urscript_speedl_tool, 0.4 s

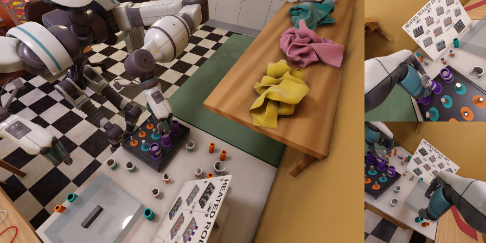R -397 479 254, 0 100 -1, 87 -1 -50, 29, tips 21 24 153, 22 91 155, 9 55 92. L -98 561 425, 1 100 0, -65 0 76, 24, tips 22 -27 153, 22 -87 154, 8 -55 79. Base. Camera 722, -3 78 62, 100 3 0

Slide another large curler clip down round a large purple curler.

speedl(in_tool([0.000, 0.000, 0.000, 0.00, 0.00, 0.00]), a=5) # right
rq_move(193) # right
set_thumb([0.000, 0.000, 0.000]) # right
set_index([0.000, 0.000, 0.000]) # right
set_middle([0.000, 0.000, 0.000]) # right
speedl(in_tool([-0.002, -0.003, 0.022, 0.00, -0.03, -0.02]), a=5) # left
rq_move(237) # left
set_thumb([0.000, 0.000, 0.000]) # left
set_index([0.000, 0.000, 0.000]) # left
set_middle([0.000, 0.000, 0.000]) # left
set_base([0.000, 0.000, 0.000])
